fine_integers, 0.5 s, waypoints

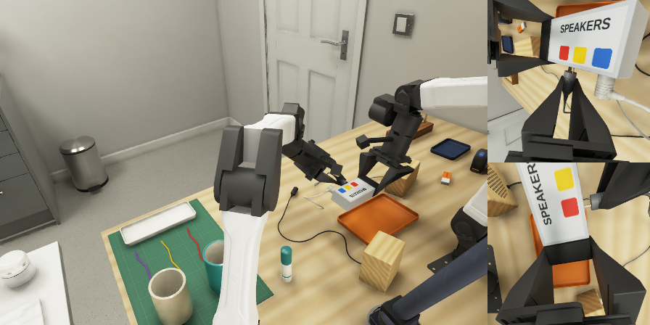R 276 -174 130, 2 36 -93, 98 19 9, 52. L 313 -114 143, -12 -71 -69, -1 70 -71, 15. Camera -211 353 644, 78 -31 -54, -41 -91 -8
27630,-17360,13010,-18220,-22442,-4312,5182,31325,-11397,14345,-563,-27860,11718,1486

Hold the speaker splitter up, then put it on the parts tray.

27472,-17512,12921,-18202,-22522,-4164,4182,31174,-11505,14228,-528,-27916,11626,486
